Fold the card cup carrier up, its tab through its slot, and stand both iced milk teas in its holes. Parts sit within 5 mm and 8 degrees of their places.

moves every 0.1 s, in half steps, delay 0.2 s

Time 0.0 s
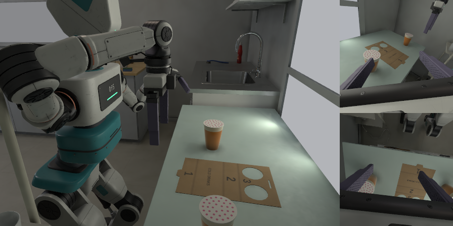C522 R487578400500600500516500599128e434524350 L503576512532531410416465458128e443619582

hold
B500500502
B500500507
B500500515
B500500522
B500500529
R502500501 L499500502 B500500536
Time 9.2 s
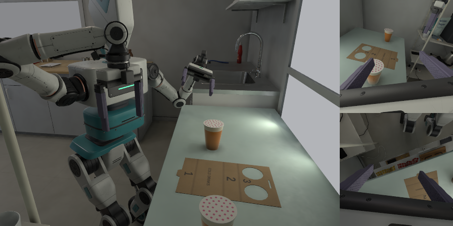C522 R456578418500600500564500577128e387524401 L526576506482531407407465507128e508619599

R502500501 B500500453
B500500458
B500500462
B500500467
B500500472
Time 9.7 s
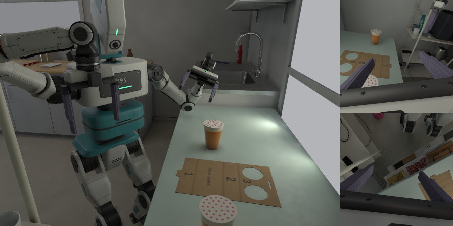C522 R437578413500600500577500564128e365524409 L521576487465531412409465523128e521619581

B500500477
B500500481
L500500503 B500500486
R502500501 B500500491
hold
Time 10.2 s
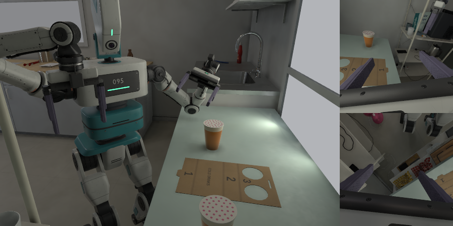C522 R426578412500600500582500557128e353524415 L518576477457531415412465532128e527619570

hold
hold
hold
R506504502501506498460 L504502495500500497467
R515512507505514496460 L509506492501500496500
R529522512511524493460 L518512483502502491500
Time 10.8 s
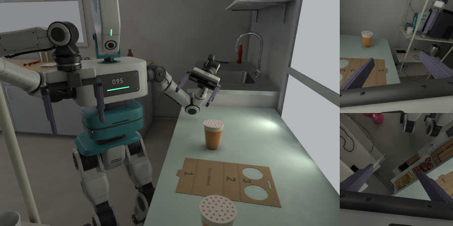C522 R426578412500600500583500556128e352524417 L517576476456531416412465533128e527619568

R541528516516536489500 L524516476503502487500
R550536521518546486460 L529518469502502484500
R557540524522550484460e505512491 L531520466502502481500
R560542524522552484475e503512492 L534522466502502481500
R561542522522552484500e502514491 L536522467502502481500
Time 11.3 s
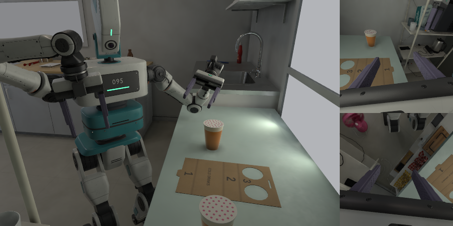C522 R433583415507599509593490535090e354526414 L522579472458536417410471533095e531615567

R561542522522554484500 L534522466502502481500
R562540521522554482500 L535522464502502481500
R561540519522552482500 L535522464503502482500
R561540519521552483500 L534520466503502482500
R562540518522554484500e511502496 L536520467502502481500
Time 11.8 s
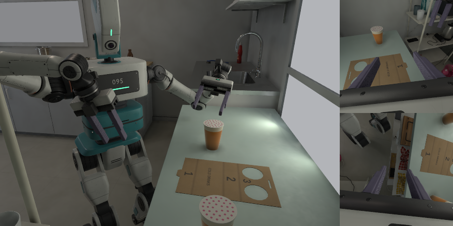C522 R451596422531593521594474477057e355530412 L532585462463545419407489536095e537610563

R561538517523554483500e517494498 L537522465502502481500
R559538515521554483500e526488500 L535522464502502481500
R557538514519552485500e532490497 L533520467502502481500
R547530511515540487500e536488500 L527516475501500486500
R534522509513530490500 L520510480501500488500
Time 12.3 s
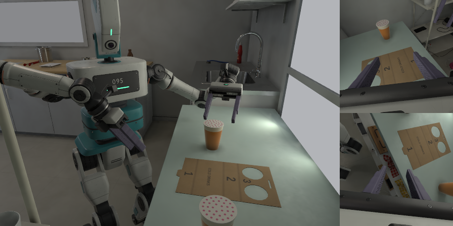C522 R468607427554582517565473429057e360530410 L542591452469554422408504539095e542605557

R527516508510526490500 L516508482500500490500
R528516506509524492500e553450526 L515510484501500493500
R525518507509522495500e549472515 L515510487501500493500
R522518507509520495500e526514490 L515508487501502493500
R521516506509520495500e503554464 L514510485501502493500
